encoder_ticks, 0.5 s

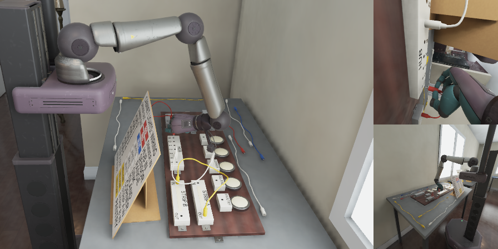R joints -16 84 -11 75 -132 -91 -58, 370 201 872, -26 82 -51, -96 -25 8, 1, tips 17 35 106, 19 56 108, 7 45 63, -10 43 56, -22 41 51. Torso joints 853. Base. Camera 259 -981 1510, 12 88 -46, 99 -11 6
1870,3004,1927,2907,543,1017,1386,1,17,35,106,19,56,108,7,45,63,-10,43,56,-22,41,51,853,0,0,2048

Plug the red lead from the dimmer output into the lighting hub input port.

1876,3018,1931,2901,546,1033,1360,0,18,42,103,20,50,104,7,44,64,-10,43,56,-21,41,52,853,0,0,2048
